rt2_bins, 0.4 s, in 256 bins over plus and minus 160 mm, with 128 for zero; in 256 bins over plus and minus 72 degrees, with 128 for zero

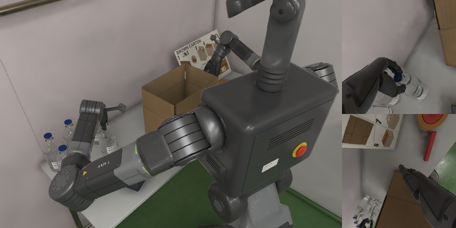R 586 -216 981, 5 96 -29, -1 -29 -96, 28, tips 55 104 74, 26 139 102, 4 154 102, -18 145 97, -40 123 85. L 538 281 934, 14 -5 -99, -94 30 -15, 31, tips 15 -23 124, 24 -69 125, 6 -71 125, -10 -40 66, -21 -39 60. Base. Camera -367 460 1705, 67 -37 -64, -49 -87 -2

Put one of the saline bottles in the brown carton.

0 128 128 128 128 128 128 180 128 128 128 128 128 128 128 128 128 128 128 128 128 128 128 128 128 127 128 128 128 230 129 119 127 127 133 128 128 133 127 128 128 128 128 128 128 128 128 128
